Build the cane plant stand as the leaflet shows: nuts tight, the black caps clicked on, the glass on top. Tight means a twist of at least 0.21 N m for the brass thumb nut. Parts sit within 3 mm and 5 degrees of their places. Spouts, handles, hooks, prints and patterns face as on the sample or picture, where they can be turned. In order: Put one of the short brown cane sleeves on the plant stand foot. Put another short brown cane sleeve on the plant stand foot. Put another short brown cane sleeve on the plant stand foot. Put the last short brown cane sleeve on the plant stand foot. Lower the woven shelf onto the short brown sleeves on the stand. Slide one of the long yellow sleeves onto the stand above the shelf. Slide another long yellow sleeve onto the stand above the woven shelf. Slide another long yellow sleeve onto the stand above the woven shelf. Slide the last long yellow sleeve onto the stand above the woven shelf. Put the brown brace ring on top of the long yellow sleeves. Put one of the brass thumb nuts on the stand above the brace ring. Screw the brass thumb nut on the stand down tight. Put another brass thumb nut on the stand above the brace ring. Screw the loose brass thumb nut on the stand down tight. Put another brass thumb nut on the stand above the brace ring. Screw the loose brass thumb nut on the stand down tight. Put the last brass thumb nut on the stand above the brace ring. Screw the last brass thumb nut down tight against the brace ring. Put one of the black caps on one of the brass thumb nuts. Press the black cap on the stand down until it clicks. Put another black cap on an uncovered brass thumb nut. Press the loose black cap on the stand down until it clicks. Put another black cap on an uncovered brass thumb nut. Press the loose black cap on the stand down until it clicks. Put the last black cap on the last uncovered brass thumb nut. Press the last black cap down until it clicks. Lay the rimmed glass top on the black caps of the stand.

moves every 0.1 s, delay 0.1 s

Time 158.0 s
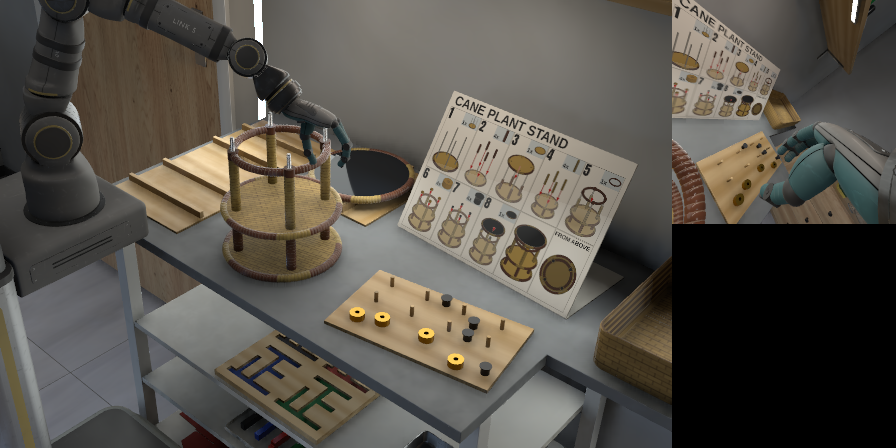C532 R500681590516598490595482473042t513512604i518566606m503567606e397614613

R526549452503473505500
R526558454504470505500
R525567457504467506500
R522577462503464507500
R518582468502464507500
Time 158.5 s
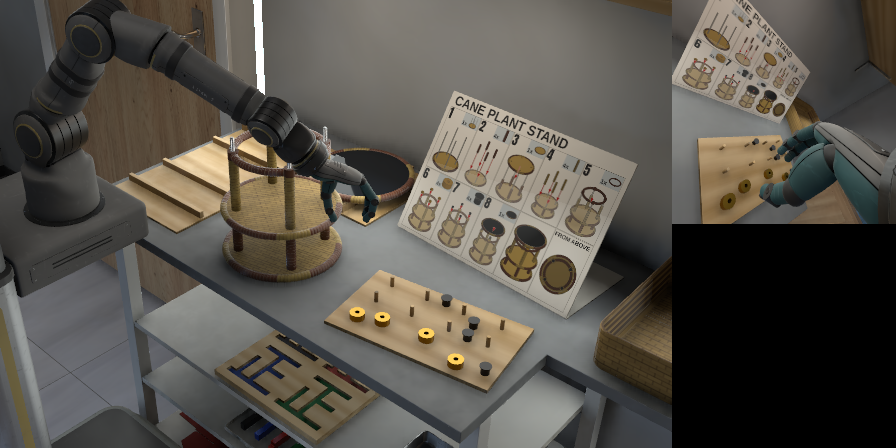C532 R509701572509600497599491510042t513512604i518566606m503567606e413629588

R513581477501466507500
R508574485500471506500
R504559491499477505500
R502543496499484503500
R501525499499490502500
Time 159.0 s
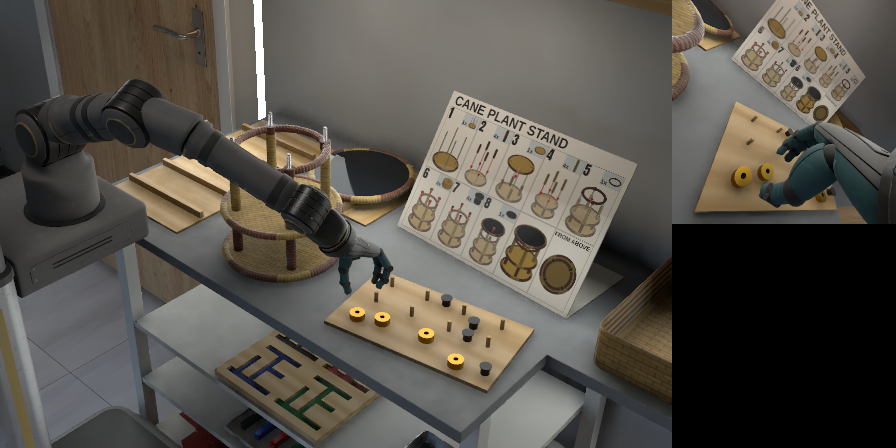C532 R514728564501600500588499548042t513512604i518566606m503567606e424656577

R500513500
R500505501500498500500
hold
hold
hold
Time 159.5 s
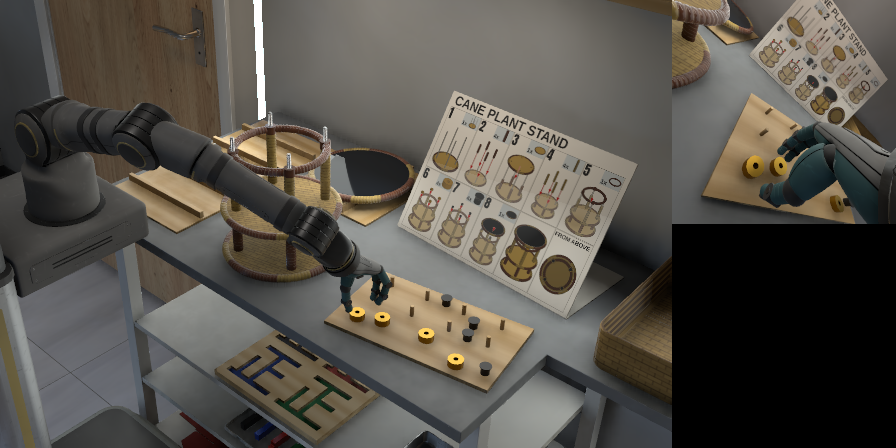C532 R514733564500600500585500553042t513512604i518566606m503567606e425659577

hold
hold
R500499502
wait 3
R499500502
R497506505
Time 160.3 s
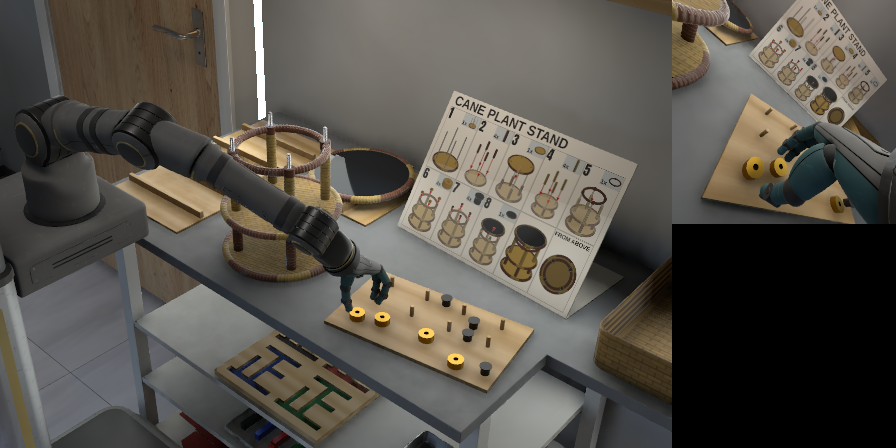C532 R514733564500600500585500553042t513512604i518566606m503567606e425659577

R495512509
R494517510
R495518509
R496518506
R498516504
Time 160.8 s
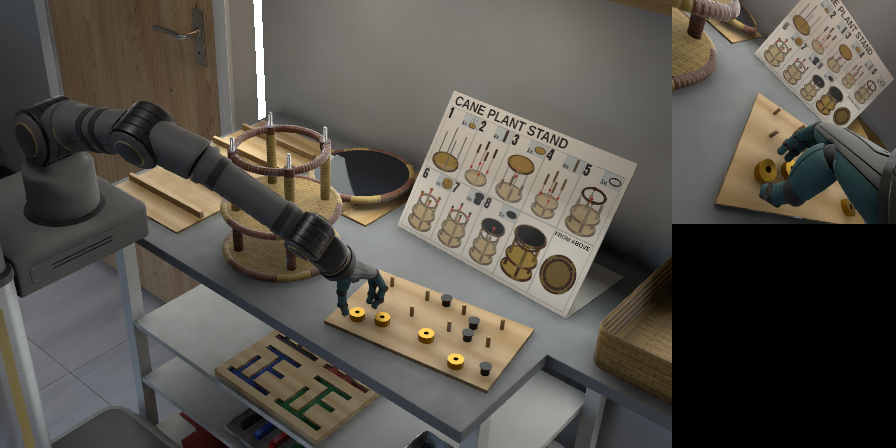C532 R512738567500600500585500553042t513512604i518566606m503567606e425658576

R499512502
hold
hold
hold
hold
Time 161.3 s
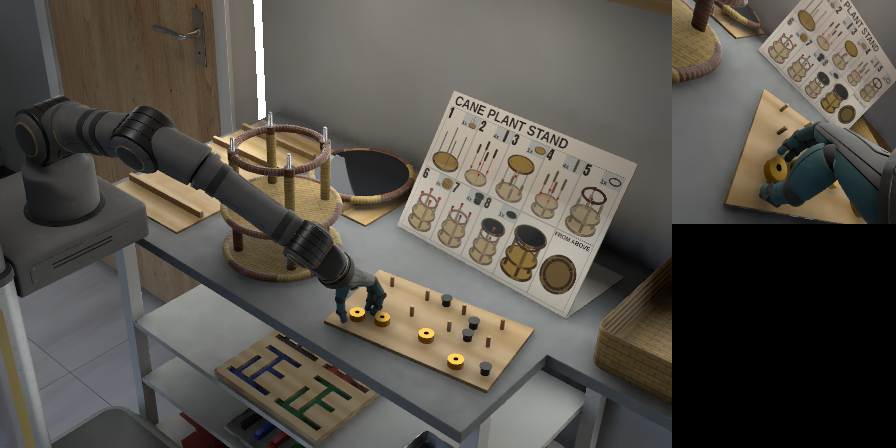C532 R512741568500600500585500553042t513512604i518566606m503567606e425660576

Rt500503500i500496500m501496500
Rt500505500i500494500m501494500
Rt500505500i500494500m500494500
Rt500505500i500493500m500494500
Rt500504500i500494500m500494500
Rt500504500i500493500m500494500
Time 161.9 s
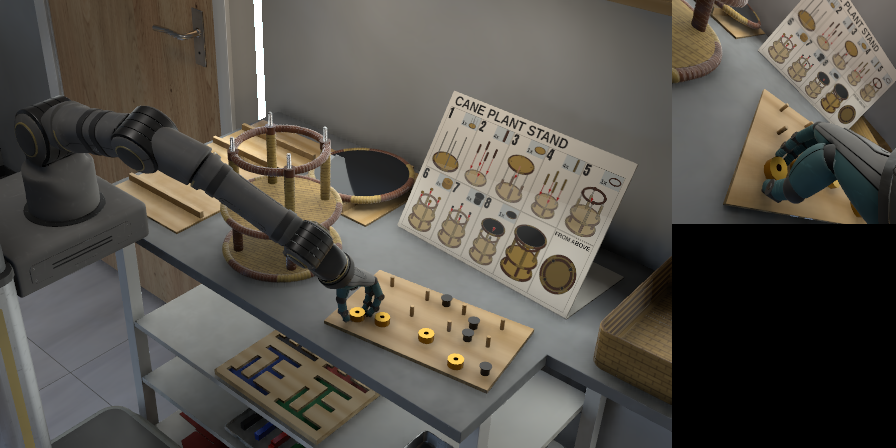C532 R512741568500600500585500553027t513518605i518557606m504558606e425660576

Rt500504500i500493499m500494499
Rt500499500i500499499m500494499
Rm500494500
Rt500505499i499496499m500500499
Rt500509498i499494499m500500499
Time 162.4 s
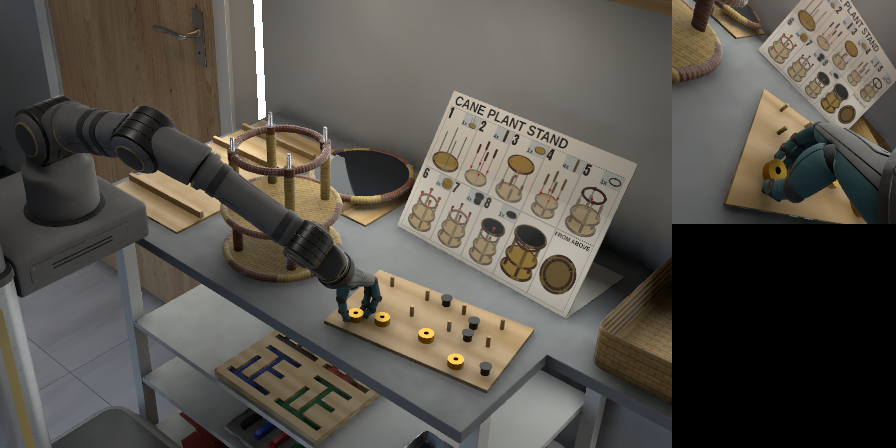C532 R512741568500600500585500553024t513517605i518555605m503552606e425660576

Rt500508499i500495500
R500498501i500496499
R500490501t501506499
R500480501500499500500
R500469501500497500500
R500460502500493500500
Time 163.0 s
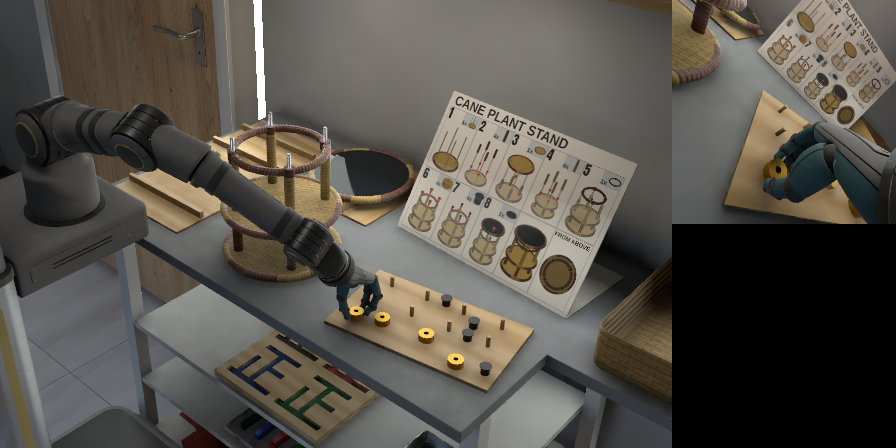C532 R512739568500600500585500553022t512519605i518554605m503553605e424658576

R499447505500486500500
R497435508500478500500i499495499
R493425515500471501500t501507499
R489419521500468501500
R484418530500466501500
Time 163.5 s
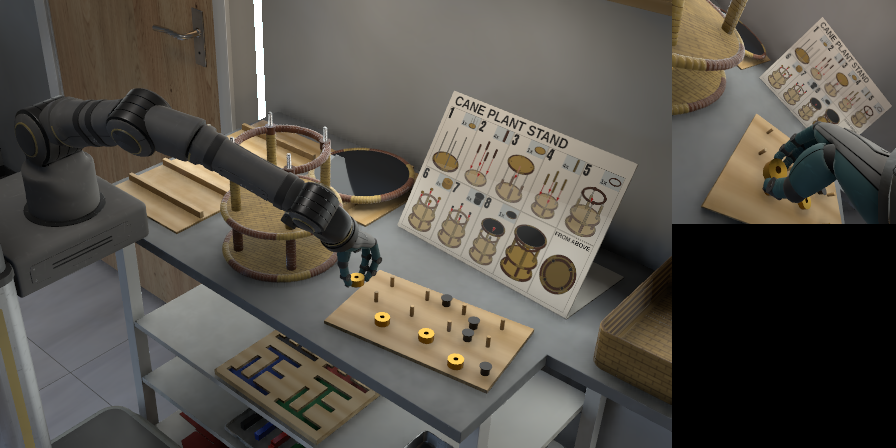C532 R511720569500600500573500568022t513519605i518554606m503553605e424653578

R479420538500465500500
R475426547500464500500
R471433555500464500500
R467441562500464501500
R464448568500464501500
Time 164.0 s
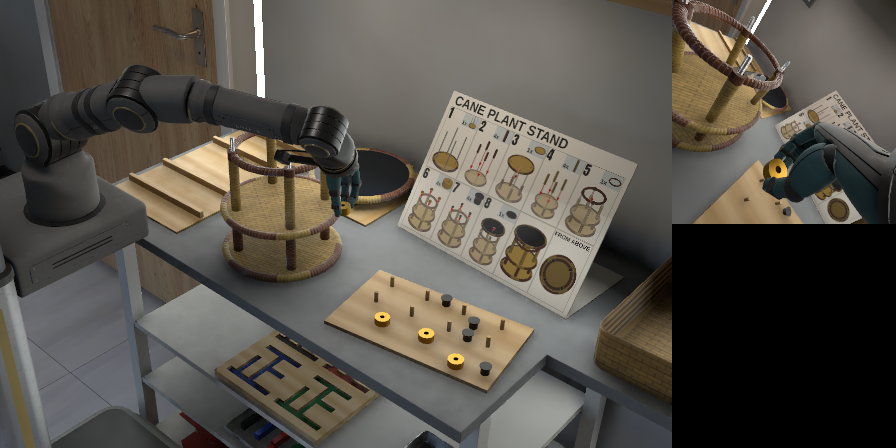C532 R504691583500600499537500593022t513519605i518554606m503554605e423644584

R462456572500464501500
R460464576501464501500
R459472578501464501500
R458479580501464501500
R458486581500464500500
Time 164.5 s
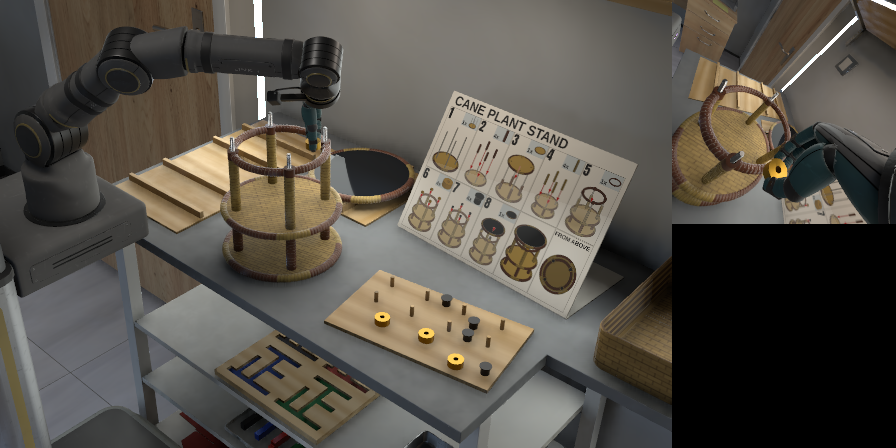C532 R490675609500600499492501600022t513519605i518554606m503554605e418632592

R458494580500465500500e492484522
R461503574500467500500t499507499i500494498
R466510564500471501500
R474513549500477501500
R481513535501483501500
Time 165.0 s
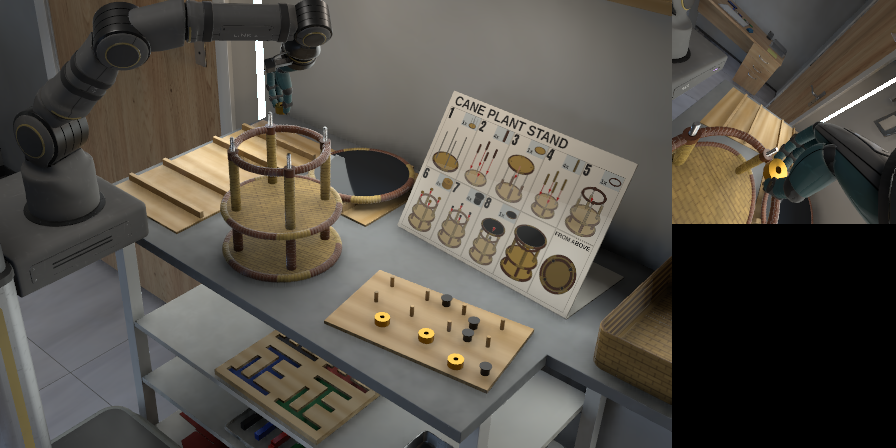C532 R474673640500600499447501585022t512519605i518554605m503554605e415626602

R489509520
hold
R498501504500498500500t502507499
hold
hold
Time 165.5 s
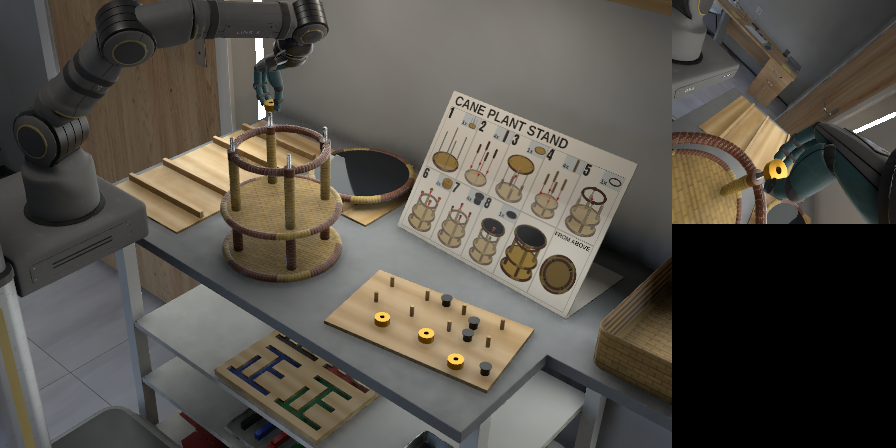C532 R470676647500600500437500578022t512519605i518554605m503554605e416626603

hold
R500502501499500501500
R499504502497500502500
R499507502
R499508502
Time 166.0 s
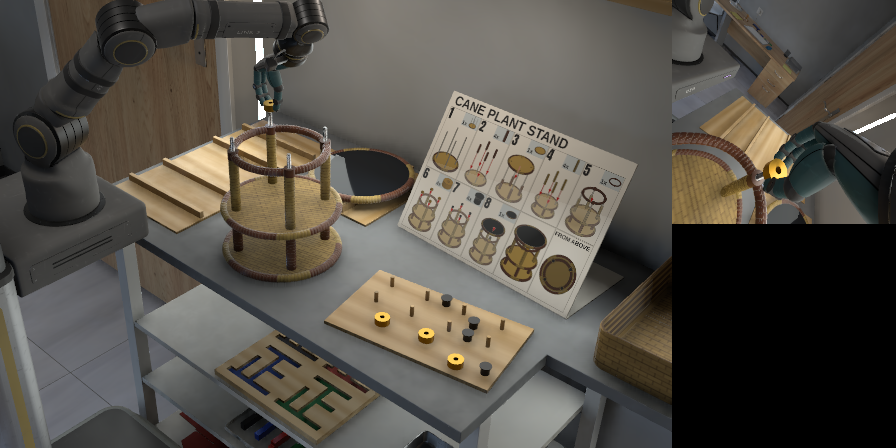C532 R470677647499600498437501578022t512519605i518554605m503554605e416626604

R499508501499500501500
R500508500
R500506500
hold
hold
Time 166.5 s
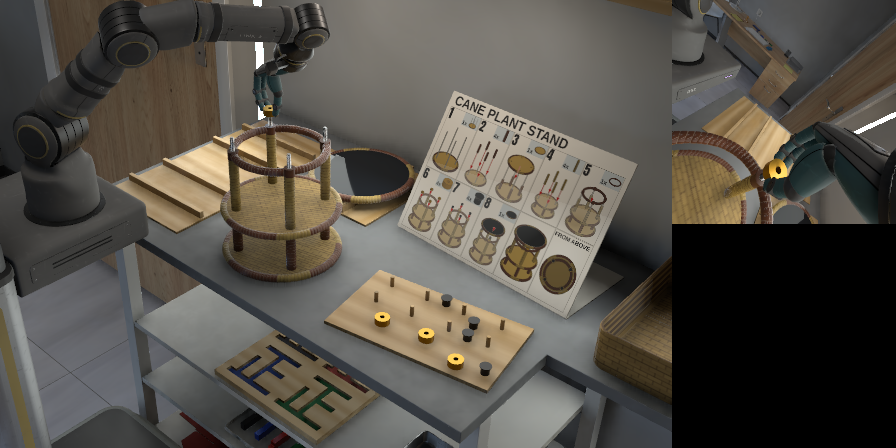C532 R470679647498600497437501578022t512519605i518554605m503554605e417627604

hold
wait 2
R500504500501500499500
R499508500502500498500
R499512500503500498500
R499512500503504498500
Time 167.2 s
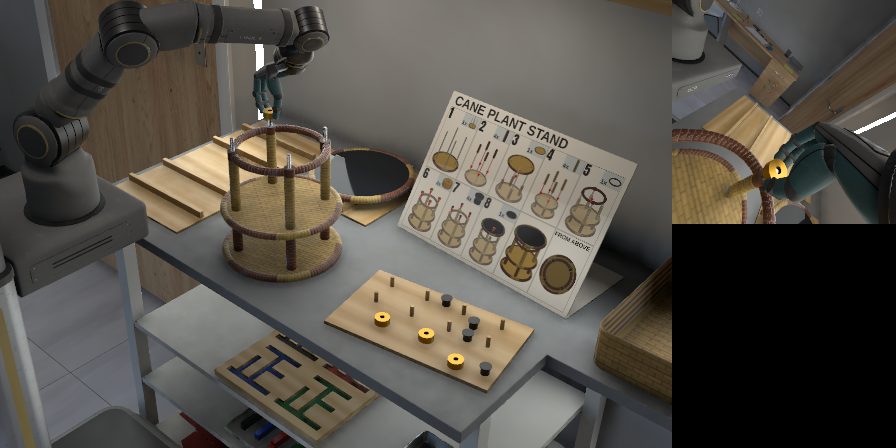C532 R470681647499600498437501578022t512519605i518554605m503554605e416626603

R500509500502521498500
R501505501501542499500
R501502501500560499500
R501500501500570500500
R501500500500573500500
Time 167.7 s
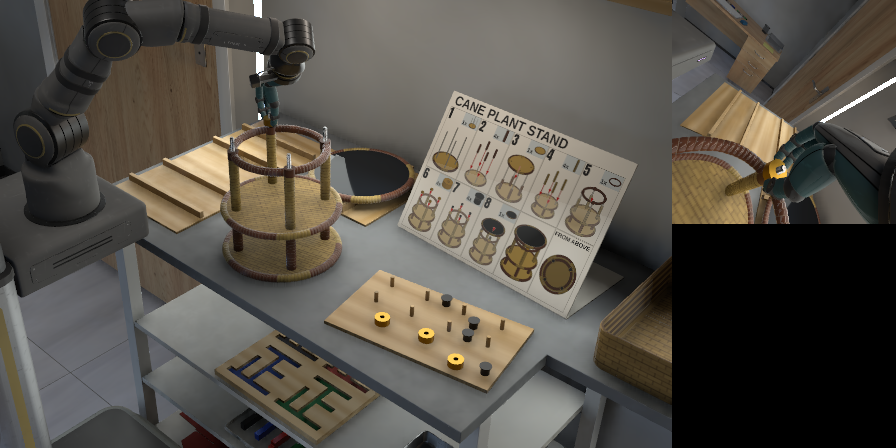C532 R470684647500600500464500593022t512518605i518553605m503553605e409621602

R502500500500574500500
R502500499500574500500
R502500499500575500500
R501500498500574500500
R501500498500573499500e454499541
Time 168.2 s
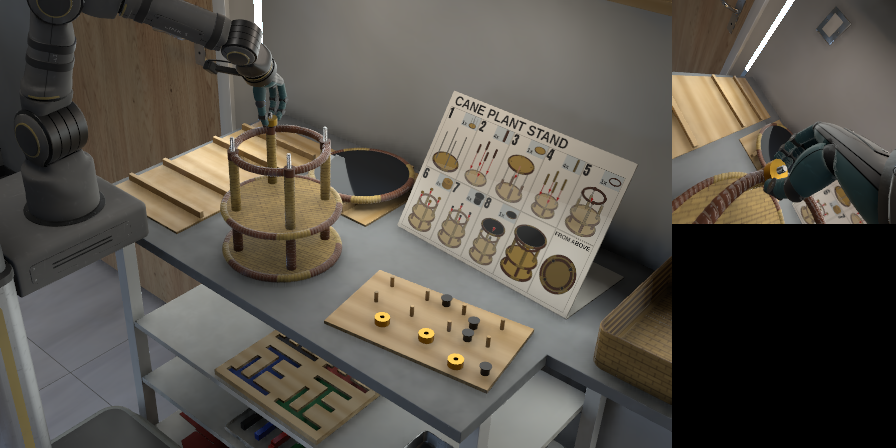C532 R470684647499600499563501578022t511519605i518554605m503554605e382610617

R501499499501571499500
R501498499501570498500t503505499e466514568
R501499499500571499500
R501501499499572499500
R501504499499574501500
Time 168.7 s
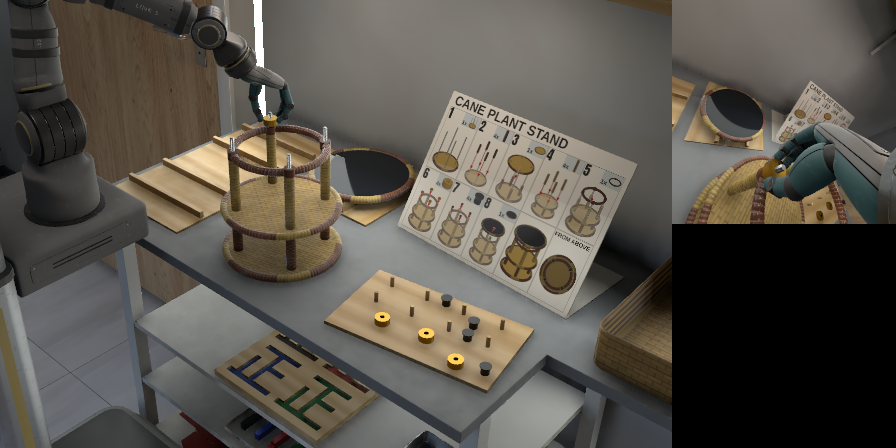C532 R471683647500600501600500496022t513520605i518555606m503555606e369616642

R500504498499575501500
R500504498499575501500
R499503498499575500500
R499503498499575500500
R498503499499575500500
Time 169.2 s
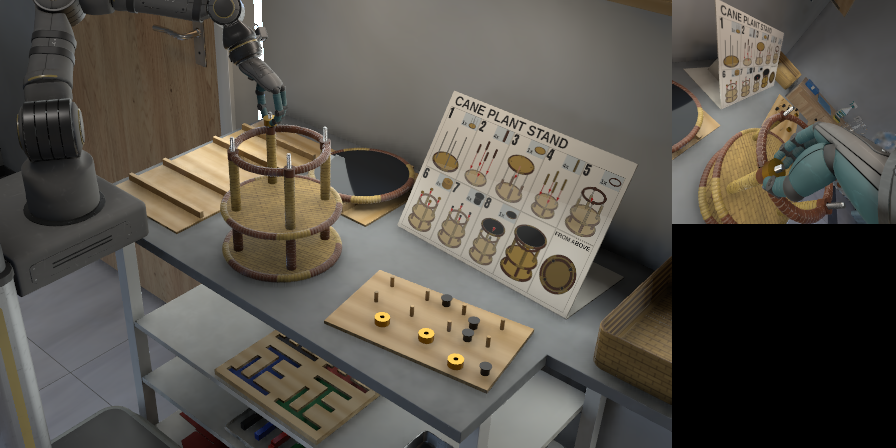C532 R471684646500600501562501422022t514520605i518555605m503554605e374634666

R498503499499574501500
R498502500500573501500t499506499m500499500
R498502500500557501500
R499501500500536501500
hold
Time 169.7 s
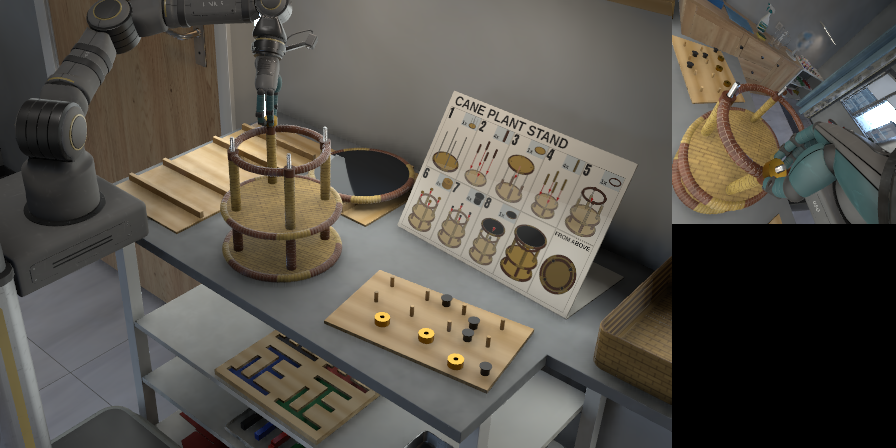C532 R470684646500600500468500405022t513519605i518554605m503554605e400649669

hold
hold
hold
Rt500506499
R500499501500495500500t500502500i500498500e494494500
R500500501501476500500t500499500i500501500m500501500e476489505
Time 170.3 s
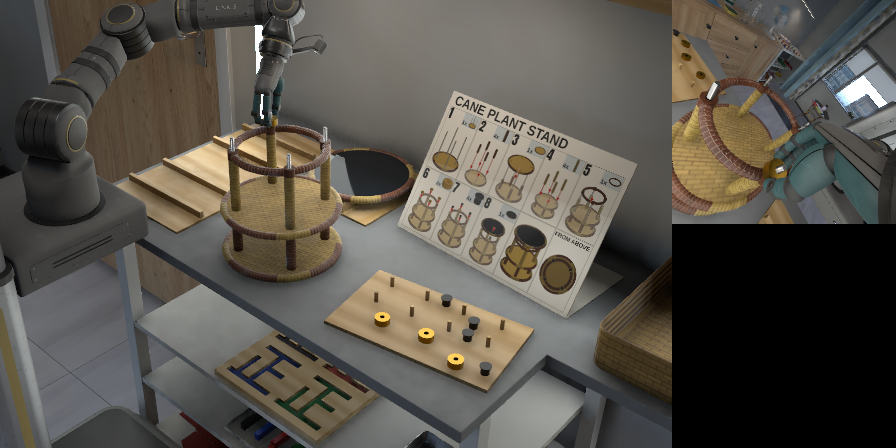C532 R470684646500600500459500409022t512519605i518554605m503553605e401649669

R500502502501453500500t500499500
R500501502501434499500t500498500i500502500m500502500
R500500502500424499500t500498500i500502500m500503500
R500499501499420499500t500496500i500505500m500506500
R500499501499419499500t500498500i500507500m500508500
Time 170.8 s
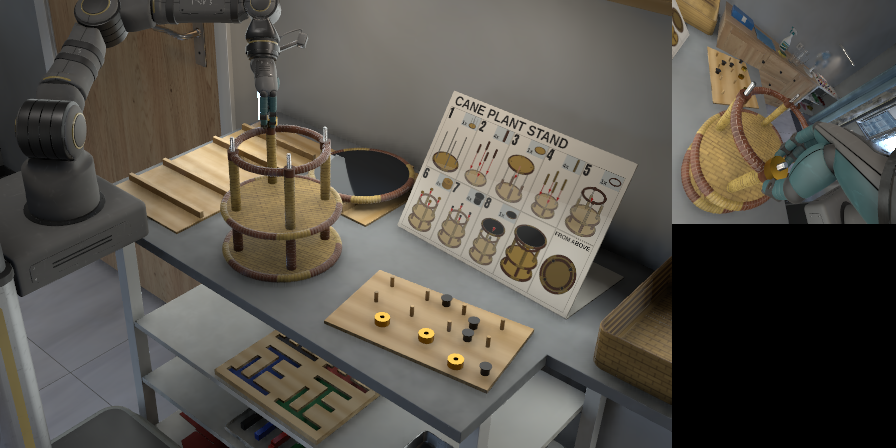C532 R470685646500600501511501401027t512516605i518557606m503556605e387643671

R500499500499419499500t501500500m500506500
R500500500499419500500t500501500i499502500m500503500
R500500500499420499500
R501501500499420499500
R501503500500424499500
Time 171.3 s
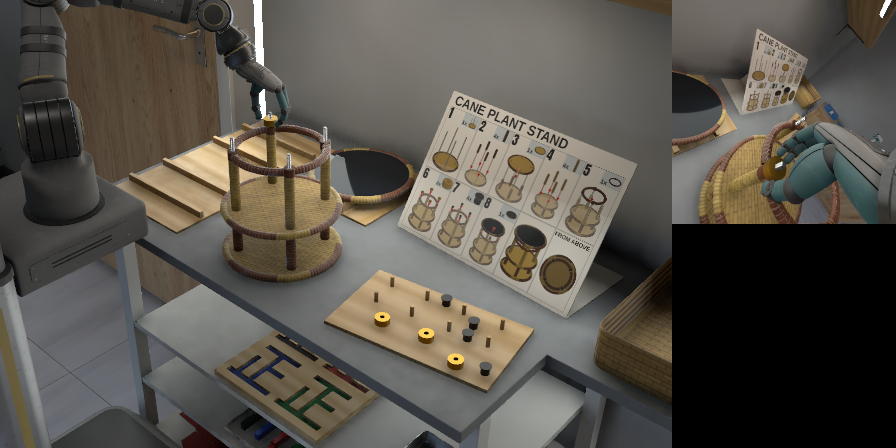C532 R470683647500600500595500470035t513515605i518563606m503563605e368616643

R501506500499428500500
R501509500499430501500
R501508500499428500500
R502504500500425499500
R502501500501422498500
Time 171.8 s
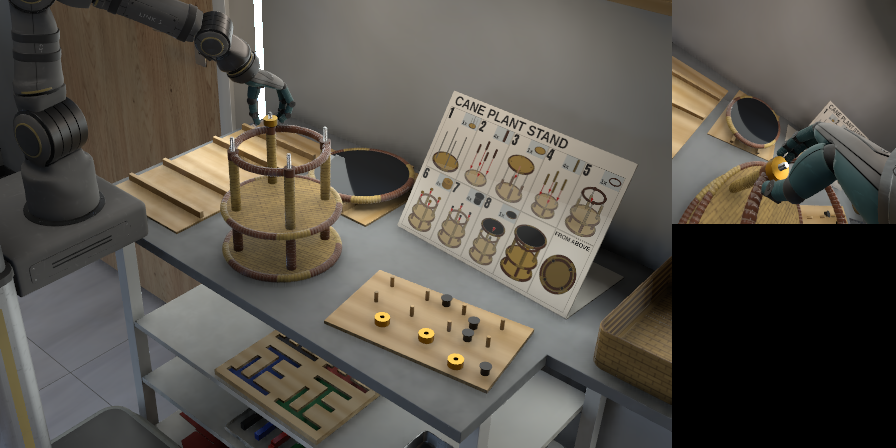C532 R470685647498600499581502559035t512515605i517563606m503563605e381610617

R502499500501420498500
R501499500501419499500
R501500499501419499500
R500500499501420500500
R500501498500420500500
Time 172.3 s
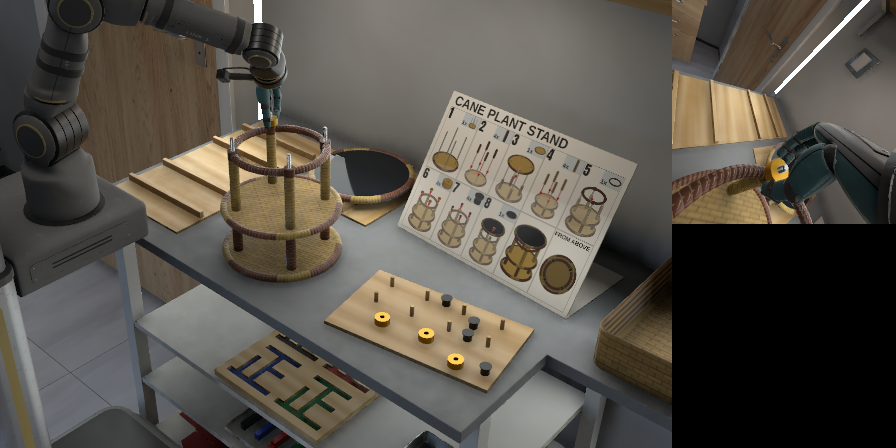C532 R470685647501600500490500600035t512515605i517563606m503563605e404617607

R500500499500421500500
R501500499500433501500
R501500499500455501500
hold
hold
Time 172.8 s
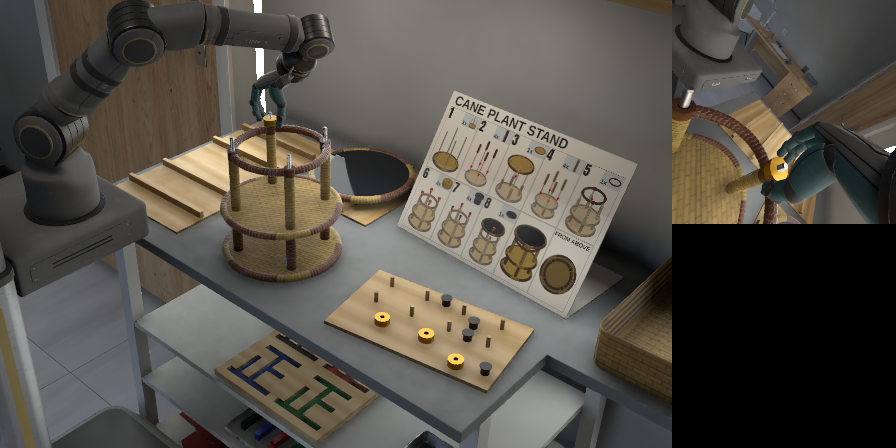C532 R470685647500600501419500559035t512515605i517563606m503563605e420628608

hold
hold
hold
Rt500506500i500494500m500495500
hold
Rt500506500i500494500m500494500
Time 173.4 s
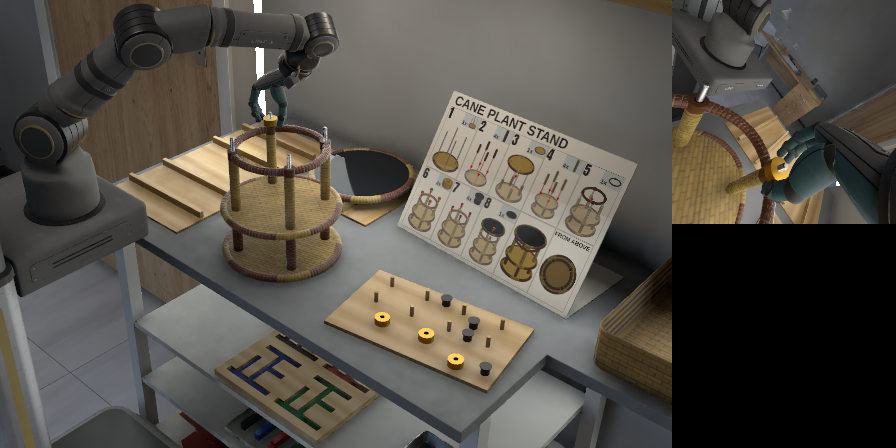C532 R470685647500600500415500553029t512518605i517560606m503561606e421630609

Rt500501500i500494500m500494500
Ri500494500m500494500
Ri500499500m500494500
Rt501506499i500497499m500499499
Rt501511498i500494498m500499499
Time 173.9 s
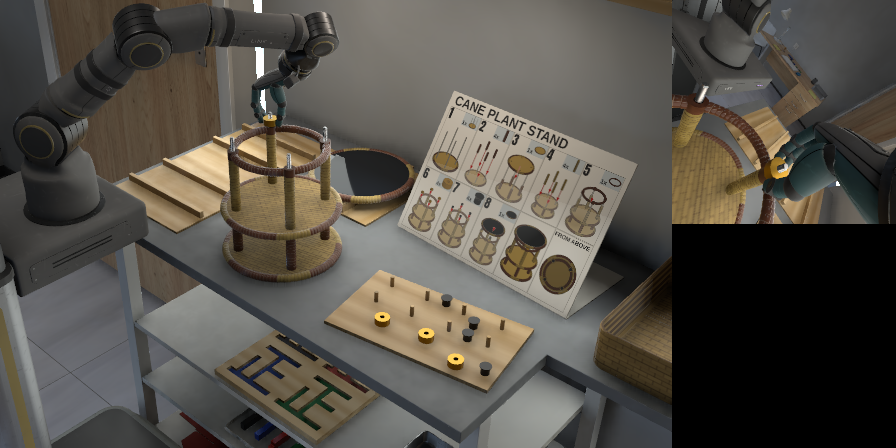C532 R470685647500600500415500553024t512518605i517555606m503554606e421630609

Rt501514496i500491497m500498498
Rm500496498
R500500501500512500500t501513497e494496493
R500500501500534500500
R500499501500556500500
R500499501500571500500
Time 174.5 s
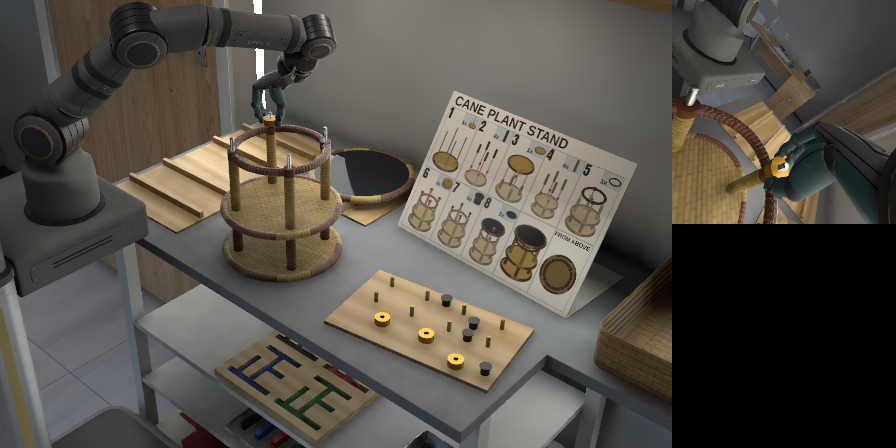C532 R470685647500600500430500572021t512520604i518554605m503554605e417626606

R500499501500578500500t501509498i499494498m501498499
R501500500500580500500t502509498
R501500500500580500500t502510498
R501500499500580500500t503512498i499494499
R501500499500579500500t503513497i499493498m500497499
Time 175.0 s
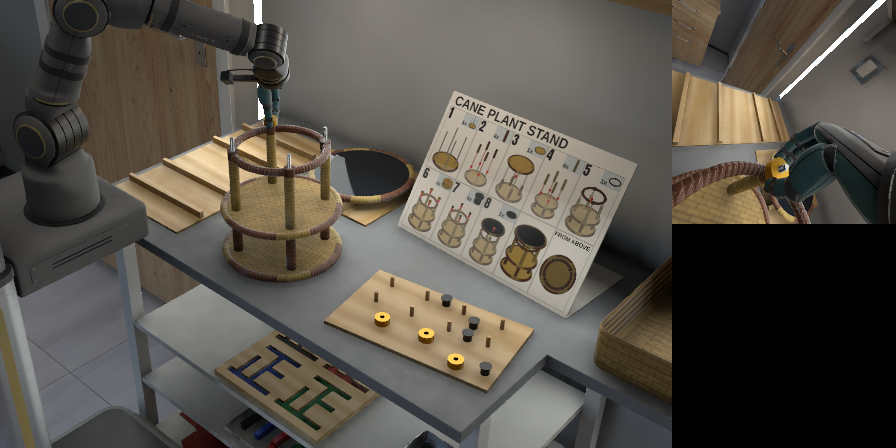C532 R470685647500600499514501599022t511520605i518554605m504554605e399615608

R500500498500577500500t504513497
R500500499500574499500i500492498m500496499
R500499499500569499500i500491498e459498529
R500499500500564498500t503510498
R500498500500563498500i499489497m500494498e475507546
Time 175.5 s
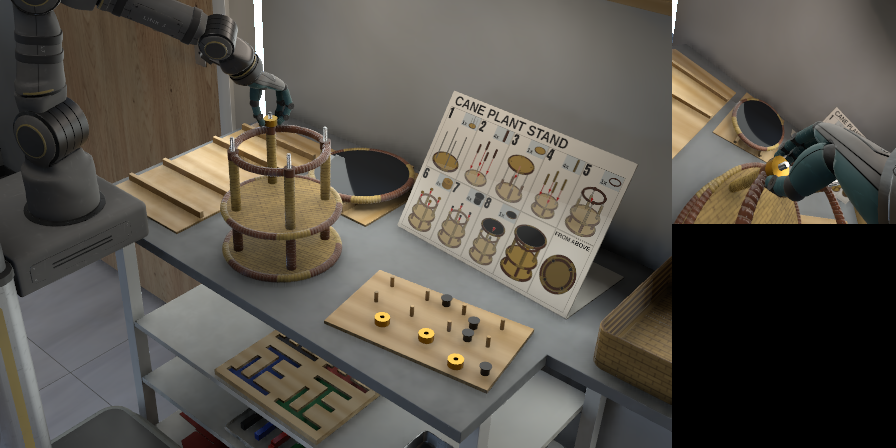C532 R470685647499600499590501544021t513522604i519556606m503556605e378610619

R500498501500567499500
R501499500500572499500e486529585
R501501499499576500500
R500502499498579500500
R500503500499580501500
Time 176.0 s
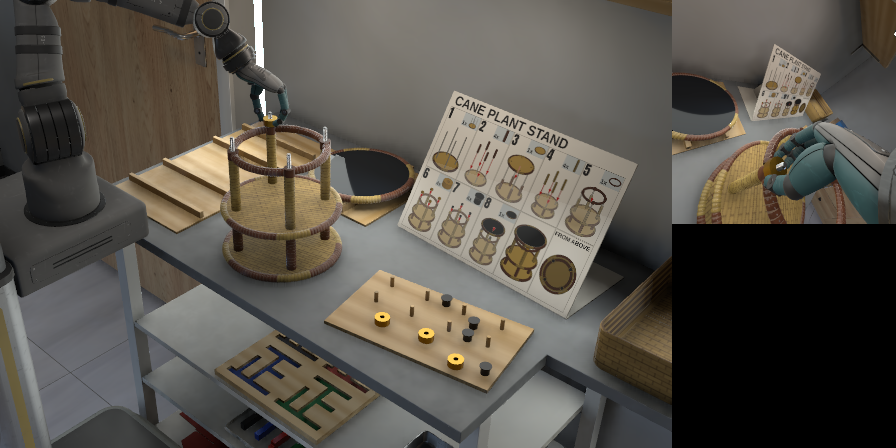C532 R470684647500600501586500448021t514522605i519556606m503555605e370620650

R499502500499581501500
R499502500499580500500
R499502500499580500500t500511498m501496499
R499502500500580501500
R499502500500568501500
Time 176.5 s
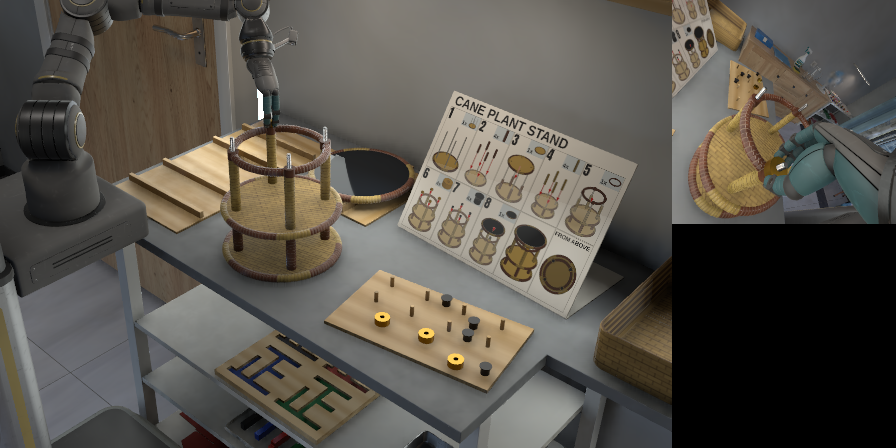C532 R470685647501600500498500400021t513522605i519555606m503554605e390640668

R499502500500546501500
hold
R499501500500509501500
hold
hold
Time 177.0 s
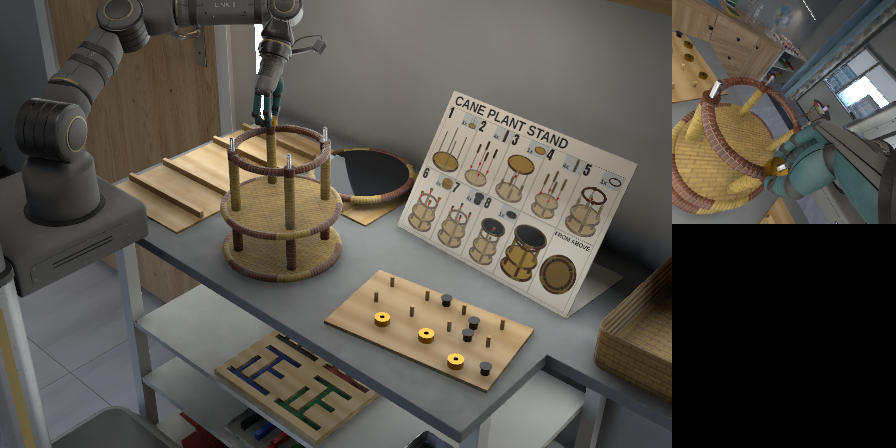C532 R470685646500600500459500409020t513521605i519555606m504554605e401645667

hold
R499500501t500506499i499495499m500498500
R499500501500495500500t500501500i500499500m500499500
R499500501500476500500t500499500i500501500m500501500
R499501500501454500500t500498500i500502500m500502500e455478504
R500500500500435500500t500498500i500502500m500503500
R500500500500424500500t500497500i500502500m500503500
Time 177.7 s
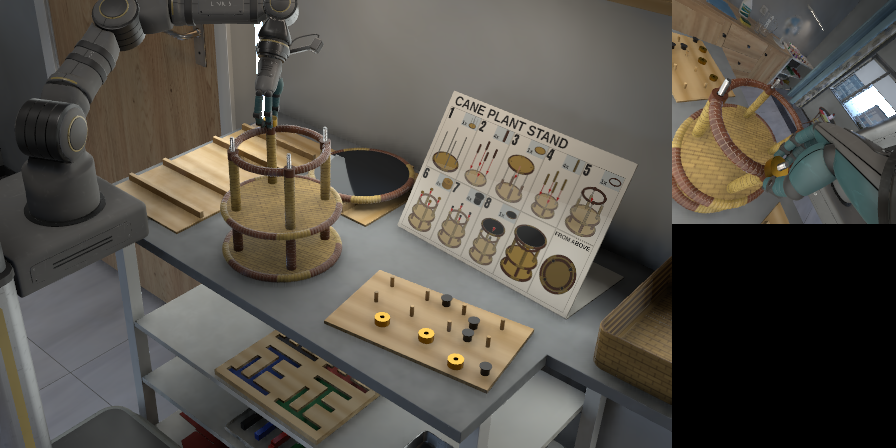C532 R470685647500600500474500403024t513519605i519557606m503556606e396643668

R500499500499420500500t500496499i500507499m500506499
R500500500499419500500i499506499
R500500499499418500500t500499500i499503500m500504500
R500500500499419499500i499500500
R500501500500421499500
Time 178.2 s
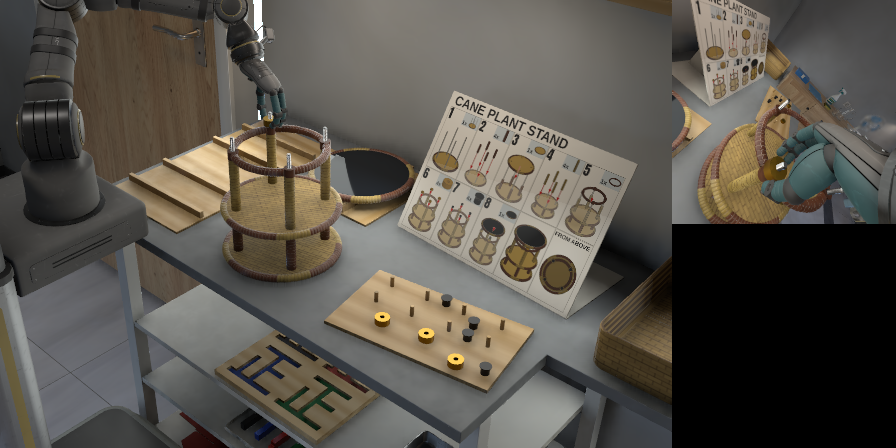C532 R470684647500600500575501433035t513515605i518563606m503562605e371622653

R500502501500424499500
R500505500500429500500
R501507500499434500500
R501508500498437500500
R501506500499436500500
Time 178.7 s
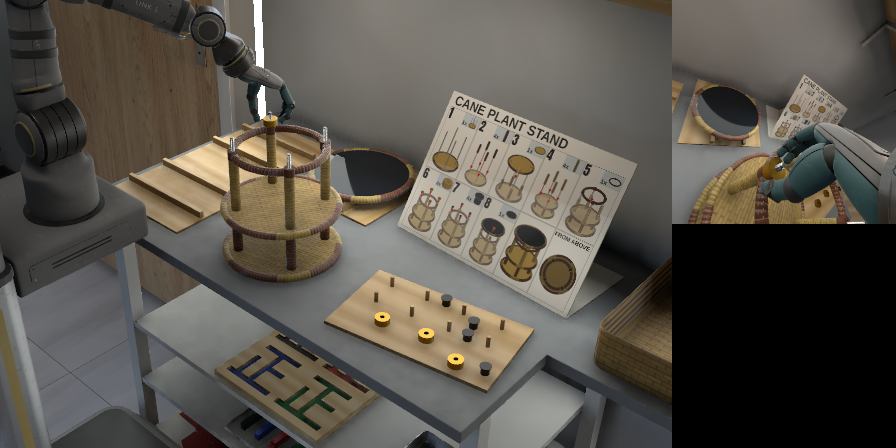C532 R470684647500600501599500514034t513516605i518563605m503563605e372611625

R502502500499432499500
R502500500500427499500
R502499500501423498500
R502499500502420499500
R501499500502419499500e567524473
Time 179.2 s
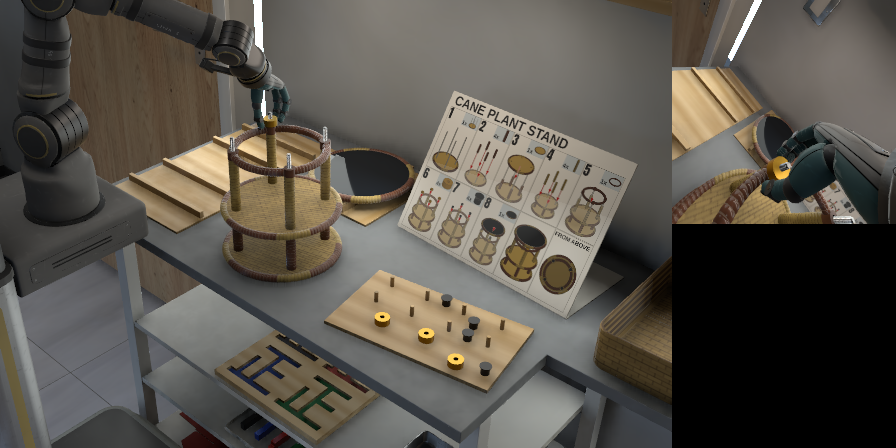C532 R470685647499600499553502585034t513516605i518563605m503563605e387611614

R500500500501419500500
R500500499501420500500
R500500498500421500500
R500500498500423500500
R501500499500442501500
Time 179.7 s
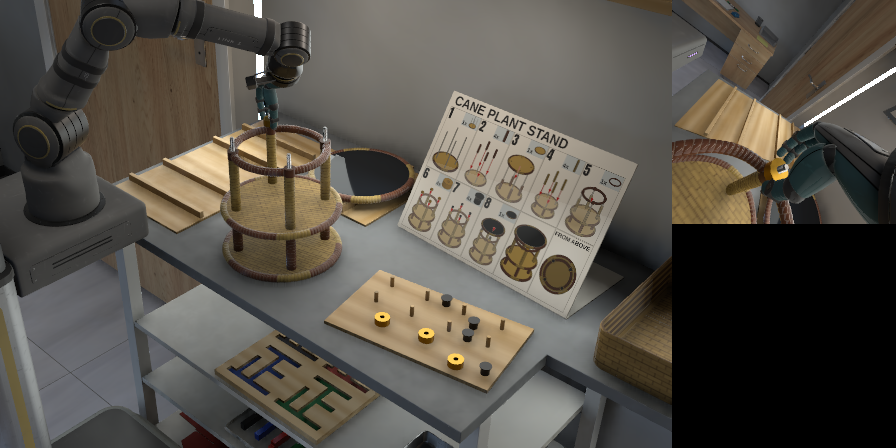C532 R470685647501600500444500583034t513516605i518563605m503563605e415624608

R501500499500464501500
hold
hold
hold
hold
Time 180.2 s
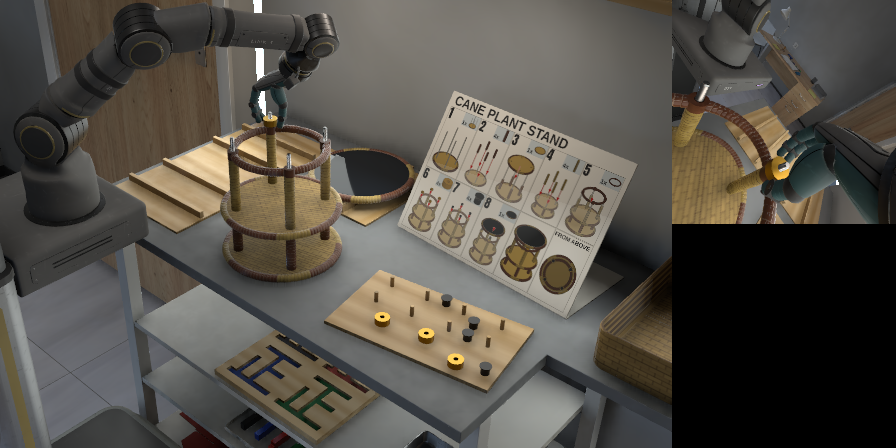C532 R470685647500600500415500553034t513516605i518563605m503563605e421630610

Rt500504500i500497500m500498500
Rt500507500i500495500m500495500
Ri500495500m500495500
Rt500506499i500495500m500495500
Rt500501499i500495500m500495500
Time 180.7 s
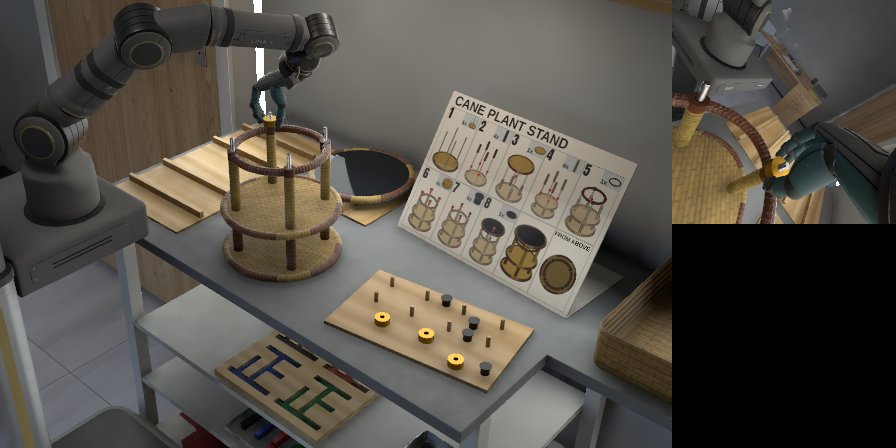C532 R470685647500600500415500553025t513520605i518558605m503558605e421630610

Ri500499500m500495500
Rm500495500
Rt500505499i500496499m500500499
Rt500510498i500493498m500499499
hold
R500499501500503500500
R500499501500521500500t501509498m500498499
R500499501500543500500
